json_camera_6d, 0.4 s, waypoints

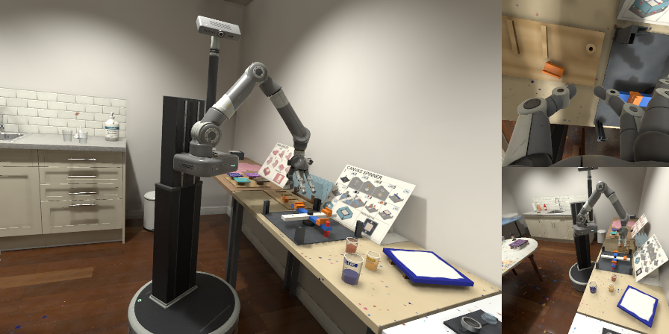R 241 109 1546, -10 98 20, 45 22 -87, 31, tips 0 -28 176, 30 123 158, 0 26 178, -30 121 160. Base. Camera 516, 10 -97 -20
{"arm": {"position": [0.241, 0.109, 1.546], "rotation": [0.888, -0.005, 0.460, 0.450, 0.219, -0.866], "gripper": 0.031, "thumb": [0.000, -0.028, 0.176], "index": [0.030, 0.123, 0.158], "middle": [0.000, 0.026, 0.178], "ring": [-0.030, 0.121, 0.160]}, "base": [0.000, 0.000, 0.000]}

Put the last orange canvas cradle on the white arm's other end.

{"arm": {"position": [0.219, 0.121, 1.625], "rotation": [0.988, 0.076, 0.131, 0.113, 0.212, -0.971], "gripper": 0.032, "thumb": [0.000, -0.028, 0.176], "index": [0.030, 0.125, 0.157], "middle": [0.000, 0.025, 0.178], "ring": [-0.030, 0.125, 0.157]}, "base": [0.000, 0.000, 0.000]}
